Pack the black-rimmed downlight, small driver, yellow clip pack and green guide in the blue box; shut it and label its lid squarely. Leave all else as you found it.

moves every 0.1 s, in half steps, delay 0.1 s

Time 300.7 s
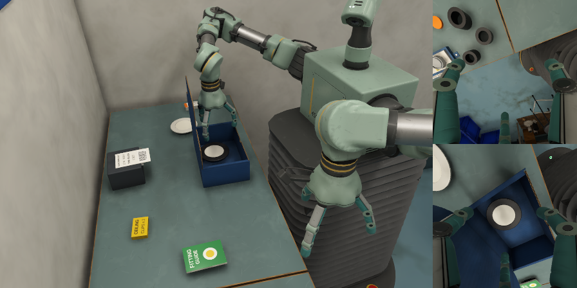C537 R488669502501600500560500420121t500432647i559534647m440534646e494602570 L545640365500600500470500595142t500582647i571459647m429459647e614576343

B499512429
B498513425
B498512427
B499512433
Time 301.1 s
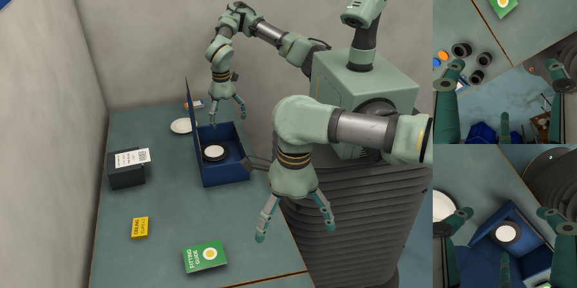C537 R499669520501600500541500409121t500432647i559534647m440534646e522602586 L524640374500600500492500600142t500582647i571459647m429459647e584576337

B499510443
B499507457
B499504475
hold
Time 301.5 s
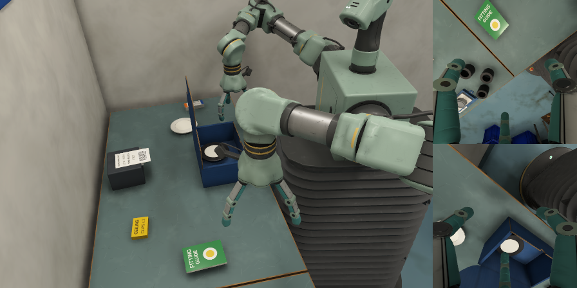C537 R507669528500600500530500405121t500432647i559534647m440534646e536602591 L514640380501600500504500600142t500582647i571459647m429459647e570576337

hold
hold
hold
R488502519t500502500i497498500m503498500
